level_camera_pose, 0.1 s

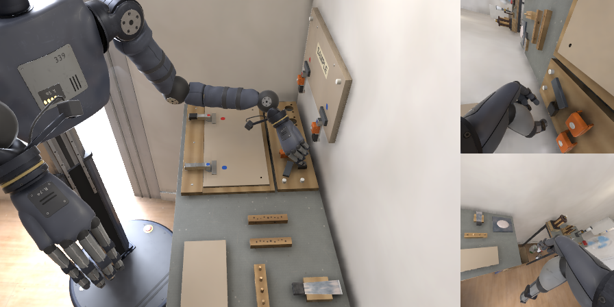R -220 482 271, 0 100 0, 77 0 -63, 96, tips 15 -12 123, 21 106 124, 4 106 125, -13 107 122, -28 104 102. L 232 860 807, 65 76 3, -3 -1 100, 21, tips 15 -22 124, 15 -72 125, 7 -44 74, -10 -40 66, -21 -39 60. Base. Camera 1783, -1 72 69, 100 1 0
R445620318500600500577500437096t500500500i500500500m500500500r500500500l500500500 L558715452565576503497499600021t500500500i500500500m500500500r500500500l500500500 B500500500

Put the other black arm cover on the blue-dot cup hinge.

L558716452565576502497500600021t500501500r500500499
